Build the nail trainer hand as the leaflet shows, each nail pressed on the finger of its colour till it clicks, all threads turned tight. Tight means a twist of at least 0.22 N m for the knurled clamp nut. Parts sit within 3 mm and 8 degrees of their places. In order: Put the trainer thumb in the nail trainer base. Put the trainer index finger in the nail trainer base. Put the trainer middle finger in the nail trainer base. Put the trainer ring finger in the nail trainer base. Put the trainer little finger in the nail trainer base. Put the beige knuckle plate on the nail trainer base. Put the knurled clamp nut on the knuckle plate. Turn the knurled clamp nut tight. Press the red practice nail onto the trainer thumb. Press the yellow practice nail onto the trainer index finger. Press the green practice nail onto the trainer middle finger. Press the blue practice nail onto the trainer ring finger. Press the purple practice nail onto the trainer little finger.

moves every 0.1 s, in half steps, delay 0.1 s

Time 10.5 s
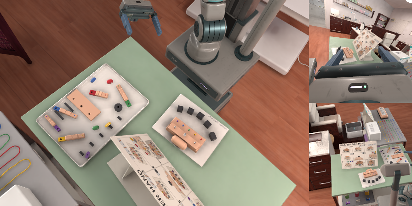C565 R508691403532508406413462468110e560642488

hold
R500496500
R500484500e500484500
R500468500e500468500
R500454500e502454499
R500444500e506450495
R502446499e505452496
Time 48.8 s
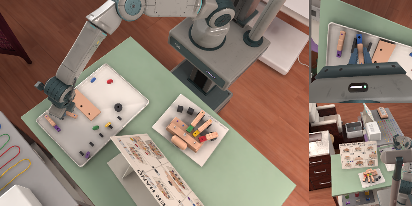C565 R430758356486599507536499593017e491663411

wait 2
R500478500
R504456499500498500500
R522430499500490500500
R546426498500480500500
R575442497500472500500
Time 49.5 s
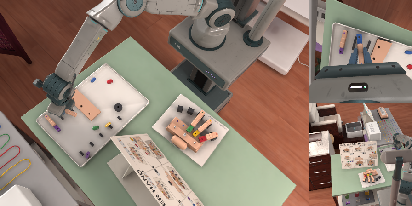C565 R432751355486599506534499594017e493658413

R599468496502468499500
R611490495500464497500
R610496493499462498500e529448526
R606498495499462498500e527456522
R602498493500462500500
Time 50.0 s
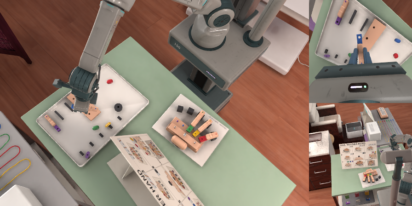C565 R455742355484599502506499600017e501640420

R600498493502460499500
R598500494502460499500
R596500495500462500500
R596498495499462498500
R595498494499460498500
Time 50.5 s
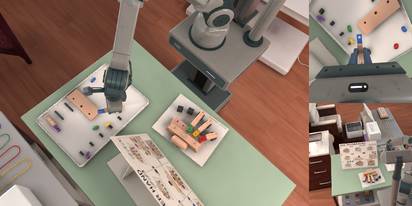C565 R479742354484599497473499596017e509631422

R594498495502460499500
R596498495500460500500
R598498494500462500500
R601500495499462498500
R604498495502462499500e521486492
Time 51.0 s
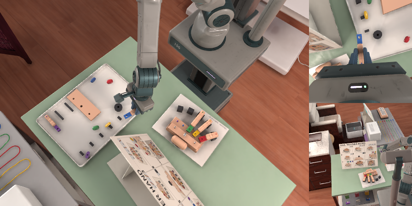C565 R503742353486599492442499581017e516624422

R608498494502460499500
R611498495500462500500
R614500495499464498500
R616500495499468498500
R609502496502472499500
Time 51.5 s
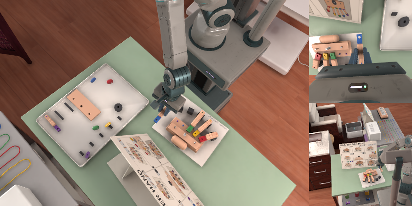C565 R530741352490599488419499558017e523620418

R601504495502480499500
R575512497500488500500
R549516498
R521516502
R507512500
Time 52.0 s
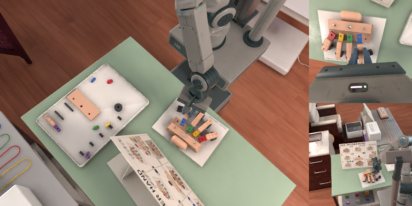C565 R551743351492599487411498545017e530618409

hold
R500504500
hold
hold
hold
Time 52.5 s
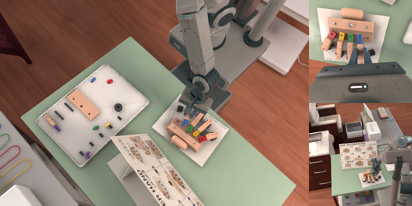C565 R552745351492599487411499545017e530619407

R500504503502500499500
R500508503
R500510503
R500510500
R500512500
R500514500e489510488
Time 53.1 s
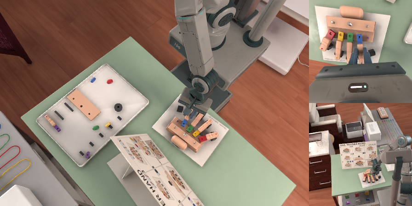C565 R552747351493599487411499545017e529620406

R500514500e489510488
R501514502e494510489
Re500506493
hold
hold
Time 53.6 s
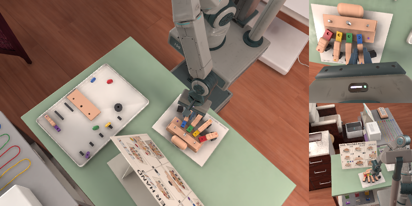C565 R553750351493599487411499545017e528622404

hold
R499502498500500500510
R500502500500500500505
hold
hold
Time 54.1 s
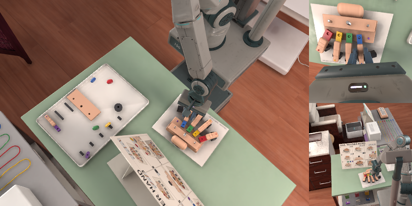C565 R553751351493599487411499545022e528622403

hold
hold
R497478500
R490458500
R457456500500494500500
R422472499503486500500
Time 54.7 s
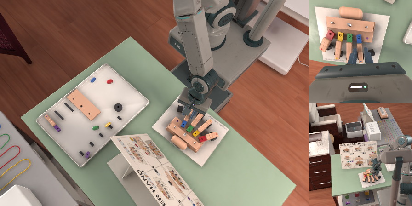C565 R551745351492599487411499545022e529620407

R394488495503478500500
R388496497503474500500
R386500498504472502500
R386500498504470502500
R385500496504468502500
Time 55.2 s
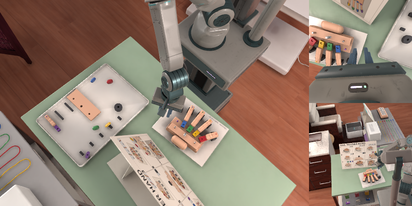C565 R526743350495599489403498526022e515625420

R386500498502466503500
R386500498504464505500
R386500498504462505500
R385500496504462505500
R385500496504462505500
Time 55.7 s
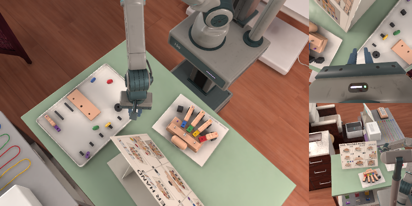C565 R497743349496600491400496495022e502637429

R386500498505462506500
R388500497505462506500
R386500498504462505500
R385500496502464506500
R385500496502464506500
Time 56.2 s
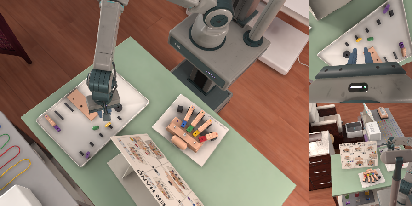C565 R469743348496600493407493464022e493650432

R388500497502466506500
R388500497502466506500
R385500496502468506500
R385500496502470506500
R386504495502474506500
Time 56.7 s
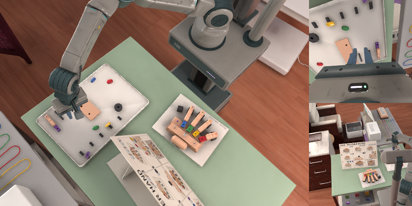C565 R440743347494600493422491439022e487664427

R394512495501480504500
R406524495501484504500
R438534497
R469536498
R490526500
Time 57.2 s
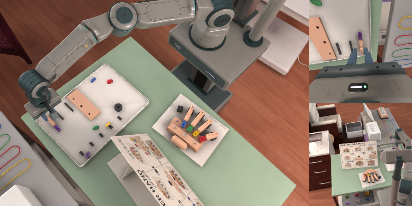C565 R419748346494600493431490428022e487682411

R496516498
hold
R500502497
R500500500
hold
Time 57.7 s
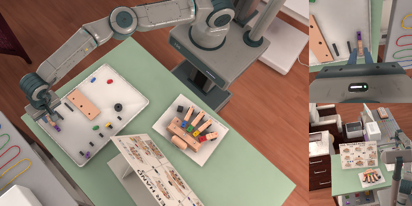C565 R418751345493599493431490428022e487685409

hold
hold
R506518491500500503505
R511534484
R509542486
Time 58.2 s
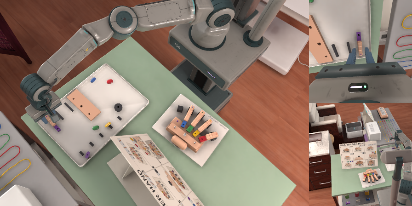C565 R418753344492599492431489428027e487685409

R504532492
R502520499
hold
hold
hold
R500500500500500500474
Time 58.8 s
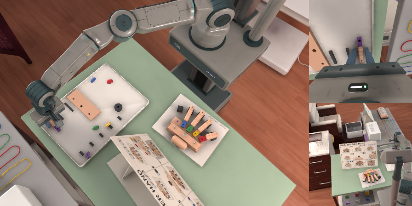C565 R419759343492599492431489428027e486688409

hold
hold
R500500500
hold
hold
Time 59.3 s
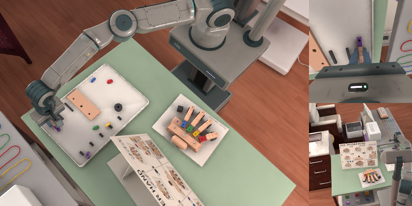C565 R419759343492599492431489428015e486688409

R502478499
R506454501500502500500
R525428506500508500500
R551426512502514499500
R580442517500520497500
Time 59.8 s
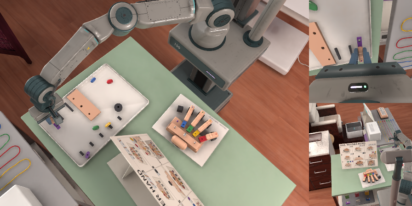C565 R422749344491599493429488431015e486682411

R601470522502524496500
R614492525502526496500
R618498524502528496500
R620500523501530494500
R618500521501532494500
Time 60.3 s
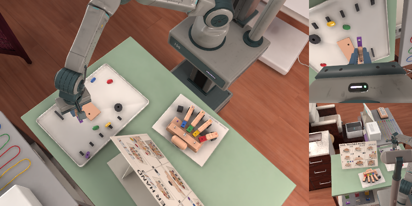C565 R448743350491599496416490447015e488662428

R618500521502532493500e522448523
R619500519502534493500e524450515
R619498516501534494500e526450508
R620498513501534494500e530448500
R620498510501532494500e531452492
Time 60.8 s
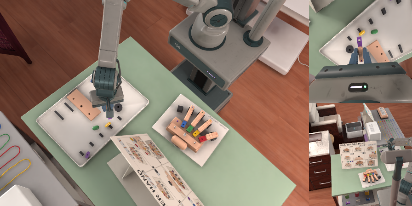C565 R477743355494600499404494473015e494648433

R619500506501532494500e534456485
R620498503501532494500e534458479
R621498502502532496500e535460474
R620498497502530496500
R619500496499528496500
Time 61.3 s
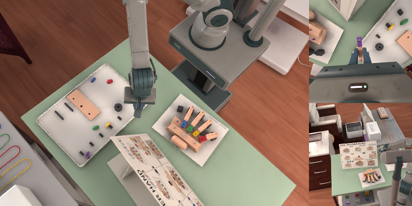C565 R507743357497600502400497501015e503636430

R617498493499526496500
R618498494499524496500
R614500492500520497500
R605506494500514497500
R581512495500508497500
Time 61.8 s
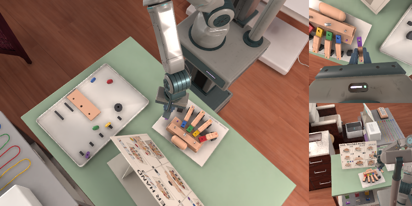C565 R535743355499600502402499521015e513628419

R550518497
R523516498
R507512500
hold
R500502500
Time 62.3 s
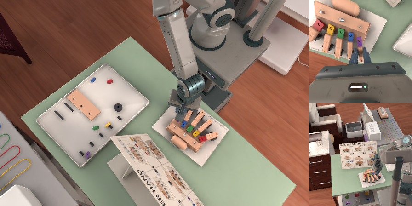C565 R545746355500600502403500523015e516627412

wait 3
R500504500
R500508500
R500510500
R500510500
R500512500
